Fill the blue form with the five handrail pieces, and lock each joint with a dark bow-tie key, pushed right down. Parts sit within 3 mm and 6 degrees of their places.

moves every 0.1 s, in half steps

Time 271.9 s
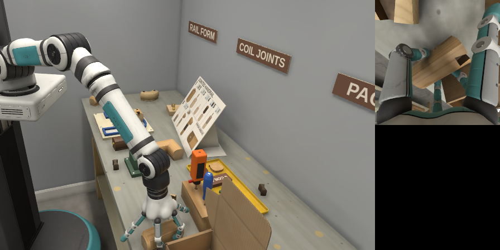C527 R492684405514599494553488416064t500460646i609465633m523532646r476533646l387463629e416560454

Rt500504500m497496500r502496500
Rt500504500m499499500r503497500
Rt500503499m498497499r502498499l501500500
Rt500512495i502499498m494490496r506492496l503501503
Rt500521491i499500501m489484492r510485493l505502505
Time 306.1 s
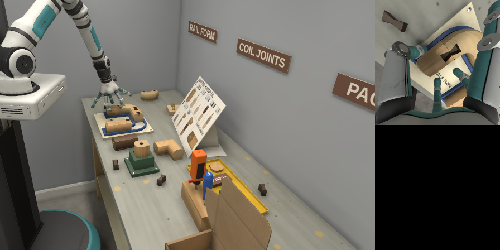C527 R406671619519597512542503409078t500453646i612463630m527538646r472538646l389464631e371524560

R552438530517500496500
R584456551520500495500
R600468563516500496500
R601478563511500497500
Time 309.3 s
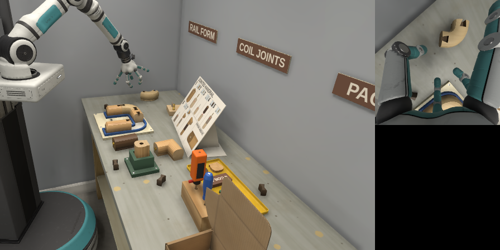C527 R423657682523593528542517411078t500453646i612464629m527538646r472538646l388464630e366531601

hold
hold
R514498503498500501500
R534498513495498505500
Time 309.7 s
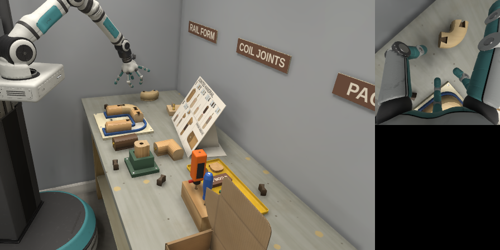C527 R424657683523593528542516411078t500453646i612464629m527538646r472538646l388464630e367532601

R557500521494496509500
R572502525491496510500
R574508525491494510500
R566512525491494512500
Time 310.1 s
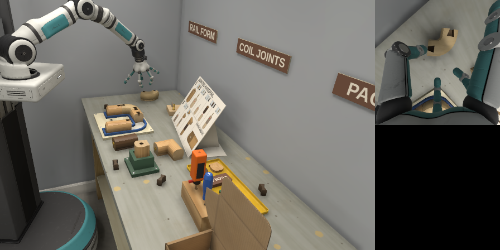C527 R439658688514597522544513411078t500453646i612464629m527538646r472538646l388464630e376545605

R549522519493496511500
R531532514497498505500
R516536510498498501500
R506534508
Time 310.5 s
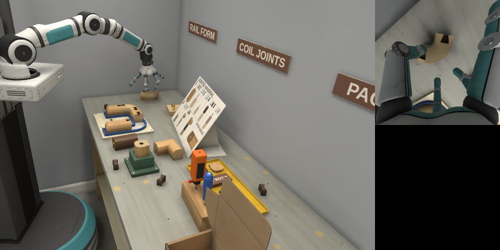C527 R447667692508598517546512412078t500453646i613464629m527538646r472538646l388464630e382563608

R501522504
R498508500
hold
hold
hold
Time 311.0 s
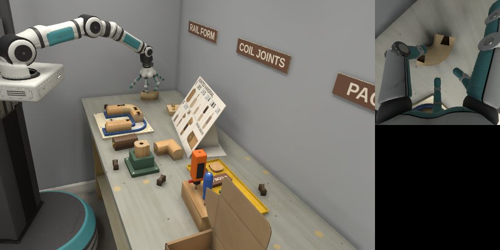C527 R447669692508598518546512412078t500453646i613464629m527538646r472538646l388464630e382566609

R500514502
R501532504t500501500
R500548506502502500500t500506499i498500502m498497500r503496500l502500501
R502552509t500501500i501500500m500500501r501499500l500500499
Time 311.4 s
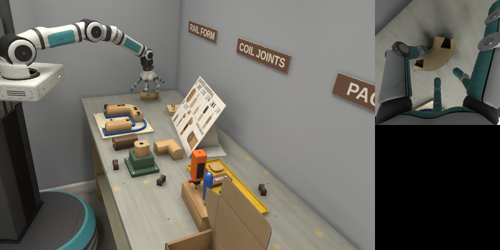C527 R448674693508598518546512412077t500453646i613464629m527538646r472538646l388464630e383573610

R500546506t500503500i499500500m499498500r502498500l499500500
R499532504t500499500i500500499m500500501r500500501l498499499
R500514502500500498500t500499500i502499498m500499500
R499502498
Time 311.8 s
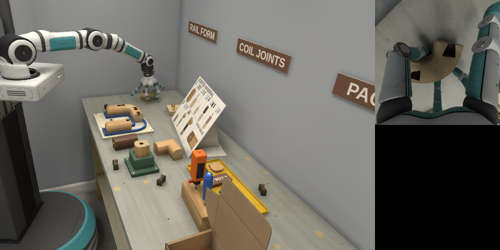C527 R448684695509598518545512411073t500456646i609464632m527536647r474536647l386463628e383582611

Ri504499496
Ri501500499
Rt500501500m499499500r502498499
Rt500504500m497496500r504495499
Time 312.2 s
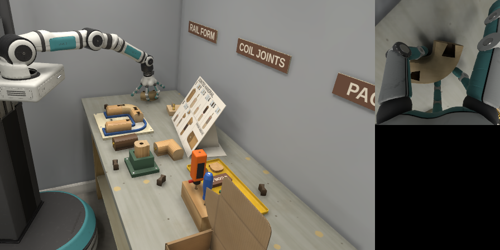C527 R448684695509598518545512411072t500455646i613463629m526536647r474535647l388463630e383582611

hold
Rt500504500m497496500r503496500
Rt500504500m497496500r503496500
Rt500504500m497496500r502496500
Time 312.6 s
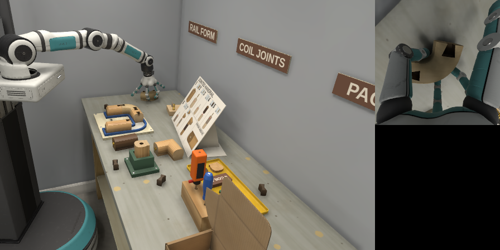C527 R448684695509598518545512411060t500461646i613463629m523531647r478530646l388463630e383582611

Rt500504500m497496500r503496500
Rt500504500m497496500r503496500
Rt500501501m499500500r500501500
Rt500508497i498501502m495494497r504494497l501500500
Rt500517493i495502505m491487494r509487494l503501503
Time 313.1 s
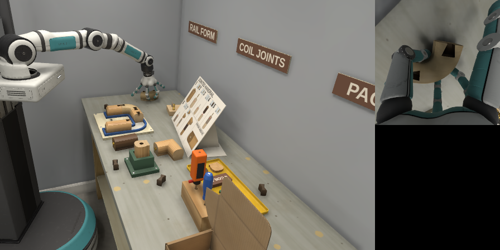C527 R448684695509598518545512411054t500464646i612464630m520529646r480528646l390464631e383582611

Rt500523489i494502505m487482491r513482491l506502505
R497494497i494502505l506502505
R497478497t500522490i494502505m488482491r512482491l506502505
R499460498i494502505r511482491l506502505
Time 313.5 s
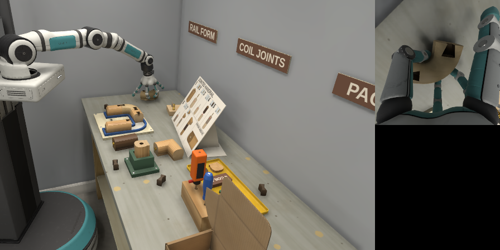C527 R448681695509598518545512412052t500465646i605466636m519528646r481527646l396466637e383580611

R501440490500498498500i494502504
R502430478500494498500
R508434454503484495500
R512450429504474491500i495501503m489482492
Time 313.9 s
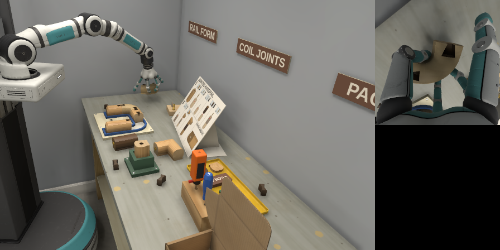C527 R450669688510597521553512416052t500465646i599468640m519527646r481527646l400467640e383564608

R515458409505470489500i493502504
R515460394503468486500
R514466382500468484500
R508472374498472483500i497501502m490482491
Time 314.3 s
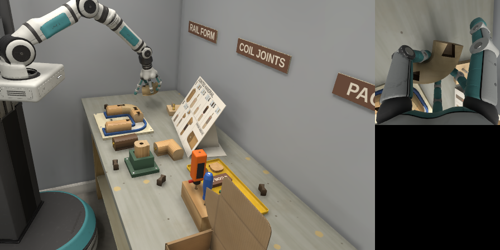C527 R454661665516595526572506431052t500465646i593470644m519527646r481527646l400467640e383542595

R504478373496476484500
R501482374495478486500
R497484373494482490500
R495486373491484494500i501500499r510482491
